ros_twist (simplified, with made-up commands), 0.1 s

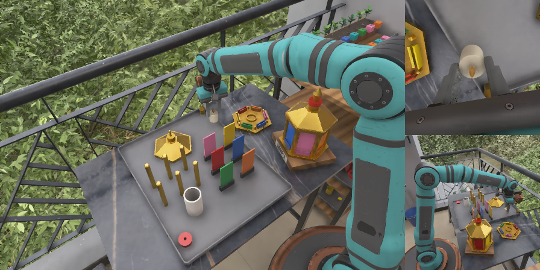R 742 160 806, 0 0 -100, 7 100 0, 34. Camera 5 480 1479, 67 -24 -71, -40 -91 -8

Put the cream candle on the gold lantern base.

twist: {linear: {x: -0.042, y: -0.173, z: 0.057}, angular: {x: 0.00, y: 0.00, z: -0.44}}
gripper: {position: 0.029}
